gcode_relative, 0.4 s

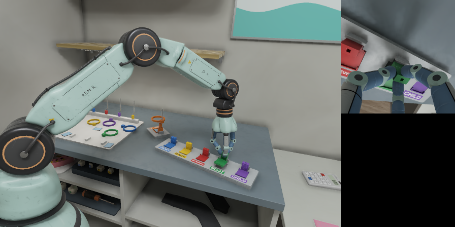R 395 -457 60, -7 -12 -99, -27 -95 13, 10, tips 0 -12 146, 12 7 146, -12 7 146. Base. Camera -365 -470 487, 89 28 -35, 31 -95 4

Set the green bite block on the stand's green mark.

G91 G1 X0.0 Y-0.8 Z-3.0 A-0.3 B-0.6 C0.9 S0.0
